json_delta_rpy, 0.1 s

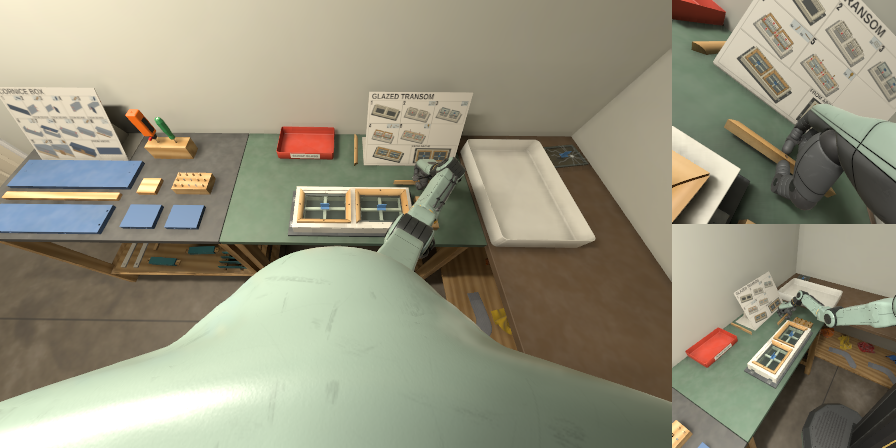R 733 -362 14, 3 0 -100, 100 -1 3, 4, tips 22 38 128, 24 70 131, 8 52 78, -14 50 70. Base. Head 0 62. Camera 95 0 814, 47 0 -88, 0 -100 0

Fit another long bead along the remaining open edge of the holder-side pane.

{"arm": {"position": {"x": -5.9, "y": 3.5, "z": 10.2}, "grip": 0.00, "middle": {"middle_x": 0.0, "middle_y": 0.9, "middle_z": -0.7}, "ring": {"ring_x": 0.0, "ring_y": 0.4, "ring_z": -1.4}}}
